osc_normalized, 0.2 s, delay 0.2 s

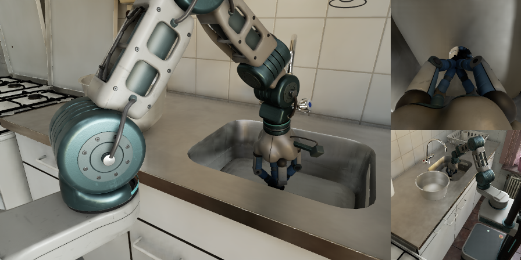R 624 -214 56, 25 -5 -97, -48 86 -17, 6, tips 0 -11 157, 12 0 157, 0 13 157, -13 0 157. Camera 1 -347 431, 79 49 -37, 53 -85 1

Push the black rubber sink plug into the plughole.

[-0.001, -0.001, -0.062, 0.000, 0.000, 0.000, 1.00, 0.000, 0.000, 0.000, 0.000, 0.000, 0.000, 0.006, -0.001, -0.001, 0.000, 0.000, 0.000]
